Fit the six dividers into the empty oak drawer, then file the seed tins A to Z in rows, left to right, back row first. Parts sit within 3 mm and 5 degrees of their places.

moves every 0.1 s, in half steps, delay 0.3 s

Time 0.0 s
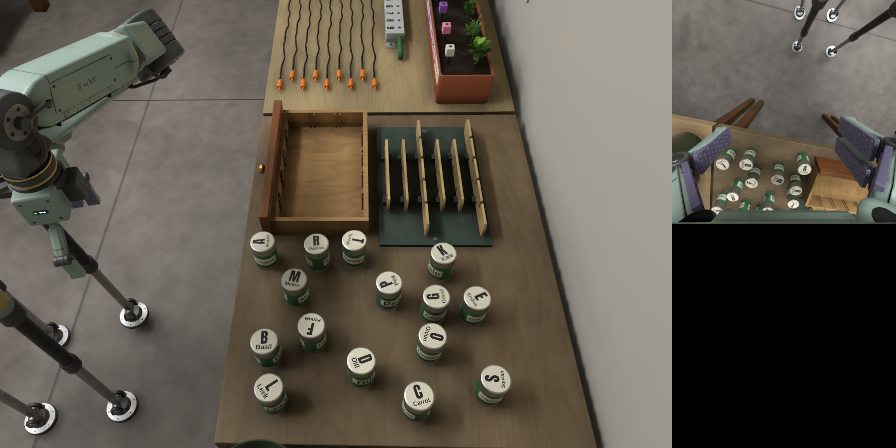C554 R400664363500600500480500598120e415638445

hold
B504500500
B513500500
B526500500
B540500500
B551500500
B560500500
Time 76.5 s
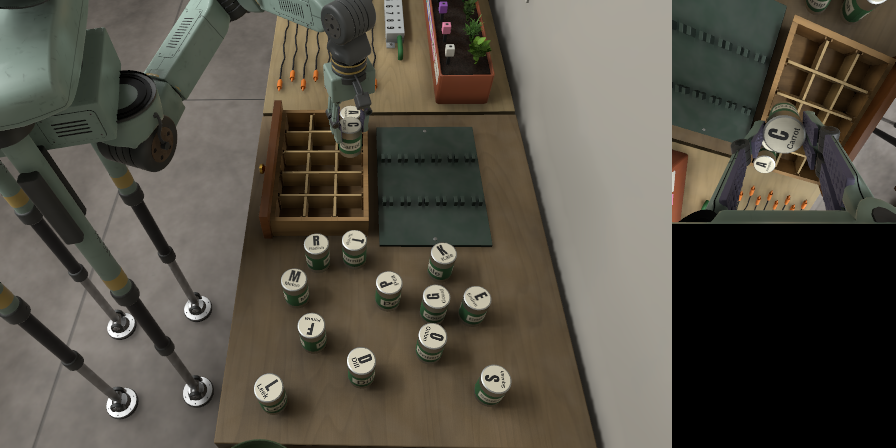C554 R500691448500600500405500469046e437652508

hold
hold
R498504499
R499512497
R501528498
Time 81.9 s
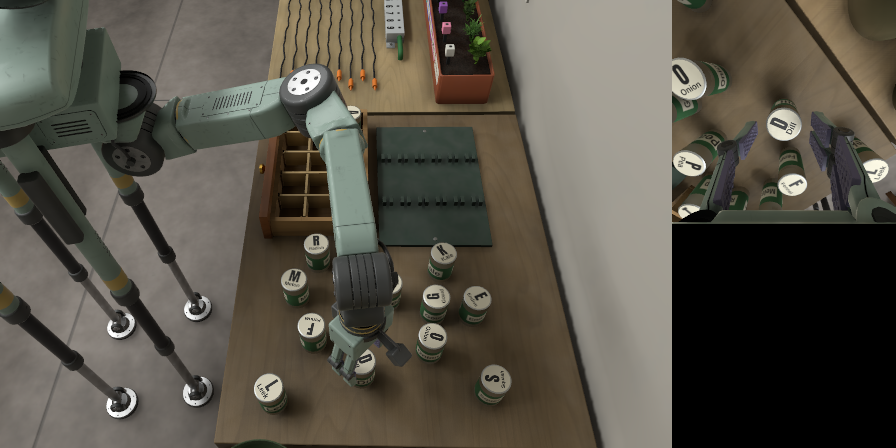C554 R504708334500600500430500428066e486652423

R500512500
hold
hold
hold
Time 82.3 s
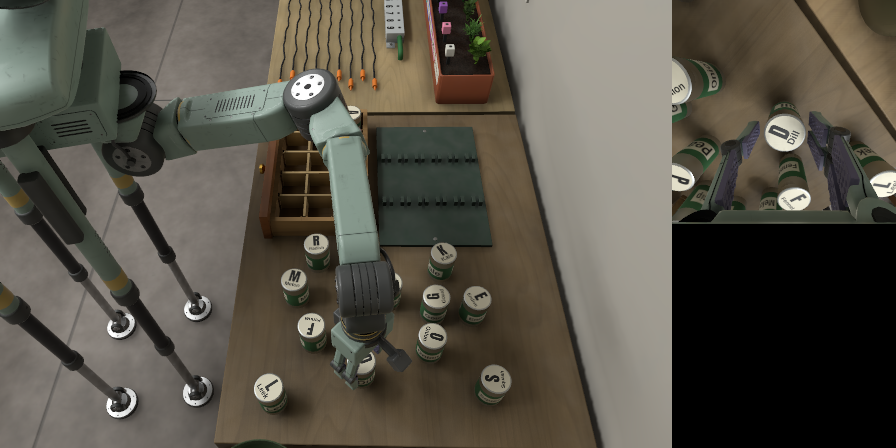C554 R505714334499600500430499428058e487654423

hold
R500500500501500498496
hold
hold
R500490500
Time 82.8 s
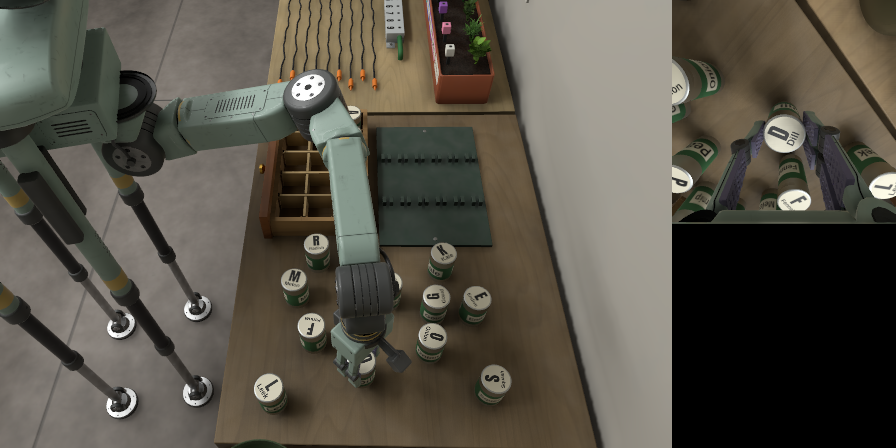C554 R504714334500600500430499428046e487655423

R500474500
R500440500
R500412504
R499400518500502500500
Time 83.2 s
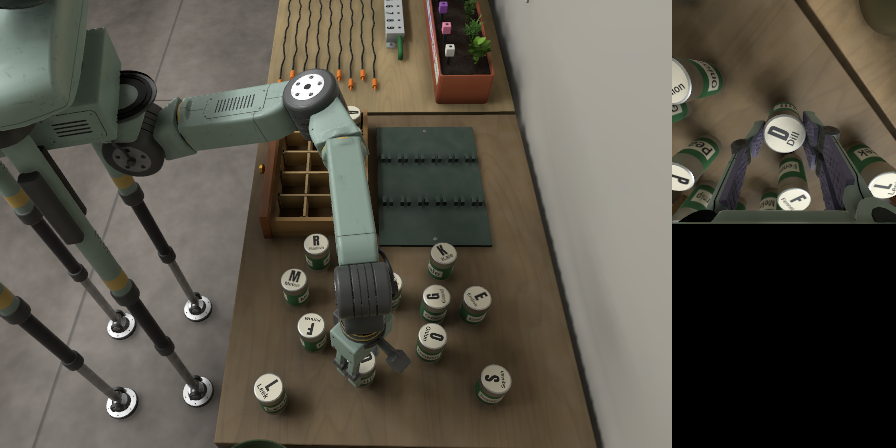C554 R504713334500600500430500428046e487654423

R498414538500504500500
R497440575500508500500
R496474605500512500500
R497492626499514502500
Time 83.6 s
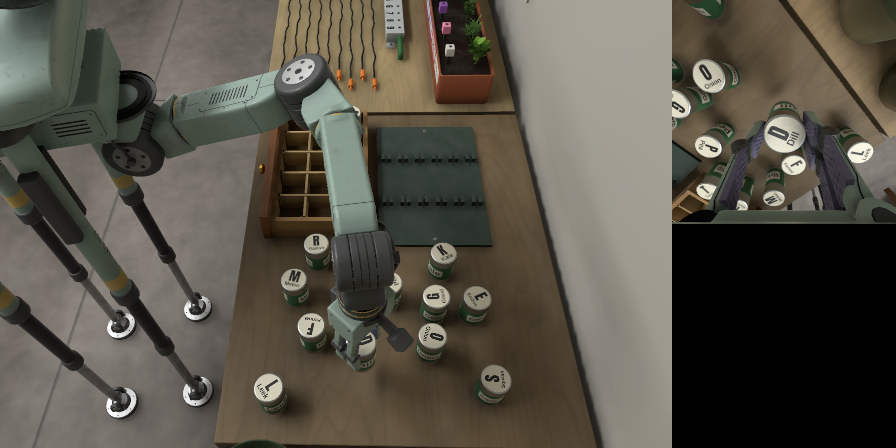C554 R504696337500600500430500429046e485647423

R495500634501514503500
R493502640502516501500
R493502640502516501500e466518624
R496500640502516501500e459524620
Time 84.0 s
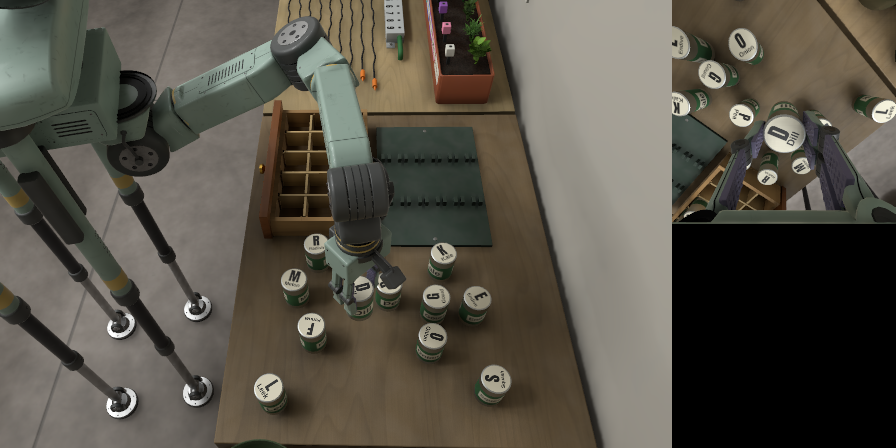C554 R503690358501600499424500435046e482643442

R495500641502516501500
R495500641502516501500
R493502640502514501500
R495502637502514501500e425520595
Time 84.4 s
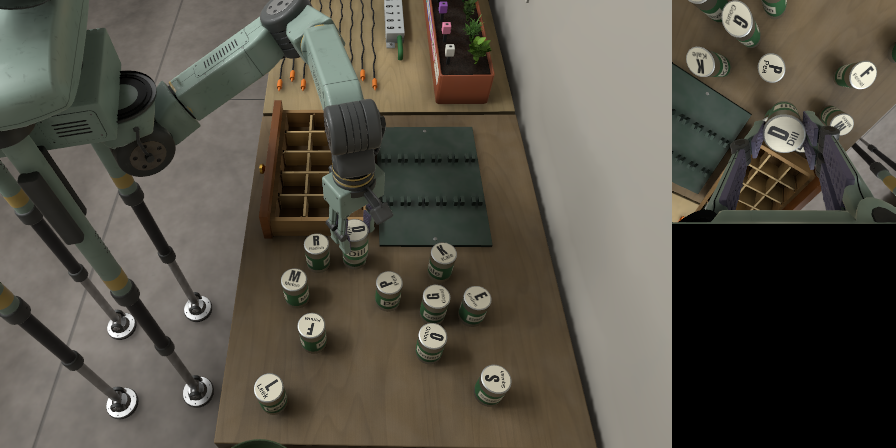C554 R502690387501600499417500444046e475646469

R496502635502514501500e414504586
R496500621502514501500e420504571
R495502597502512501500e436508553
R497508563e458506531
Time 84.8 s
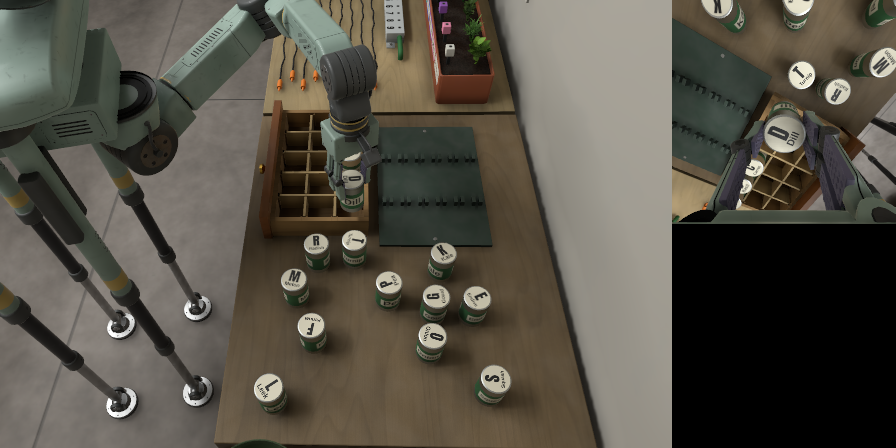C554 R501690416501600499412500453046e461651491

R500510531502504501500e476494513
R501508510e486486503
R501506503e491484499
Re493490500
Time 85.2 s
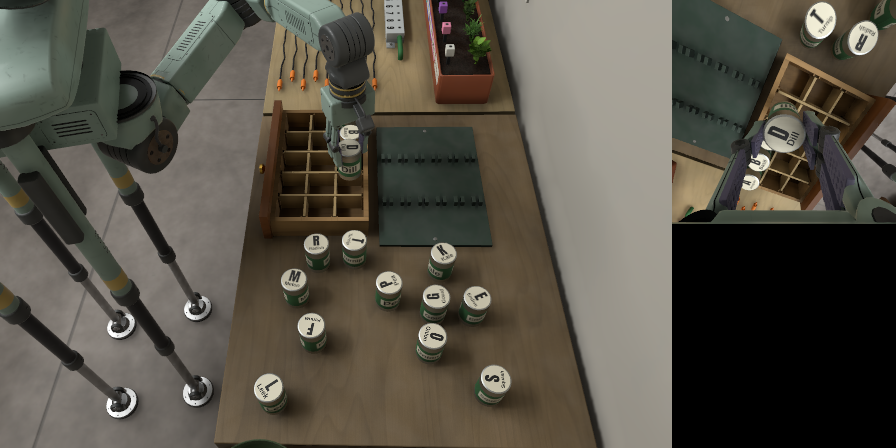C554 R500691433500600500409500459046e447652503

hold
hold
R500500500
hold
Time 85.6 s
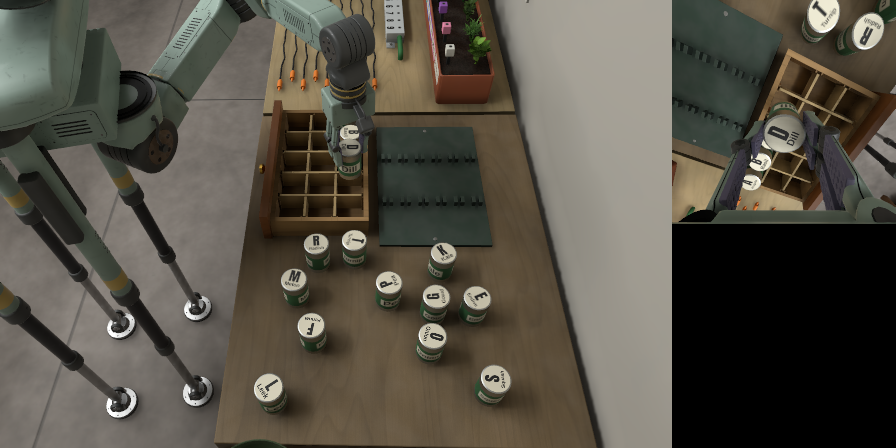C554 R500692434500600500408500460046e445649503

R500504500
R501512498499498502500
R501528498
R501544498
R500558500498500499500
R500564500
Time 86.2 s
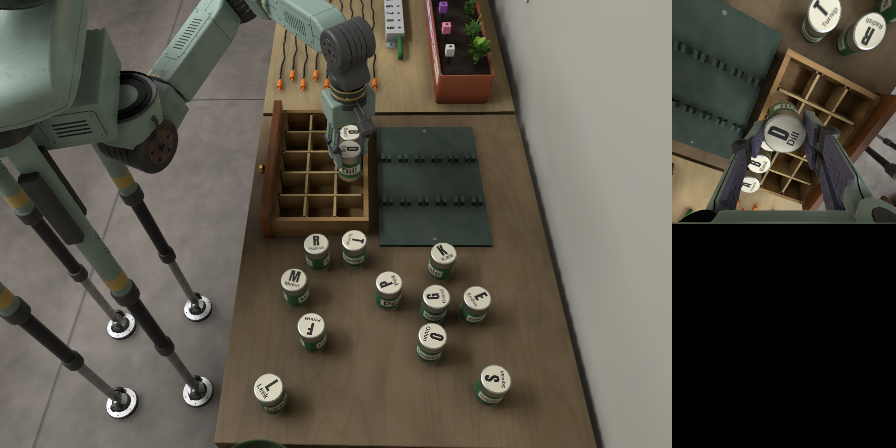C554 R500694434500600500409500460046e445650503

R499560502
R500554500
R500534500
R500518500
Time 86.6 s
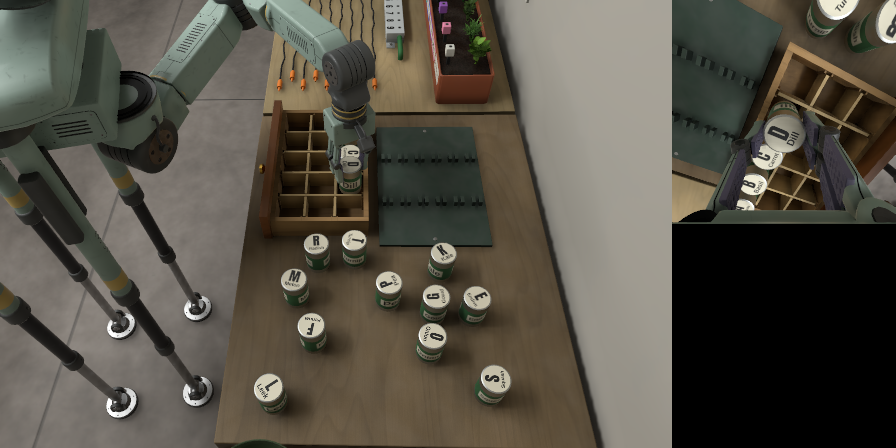C554 R500706434500600499409499459046e445655505

R500506500
hold
hold
R500502500500500500510
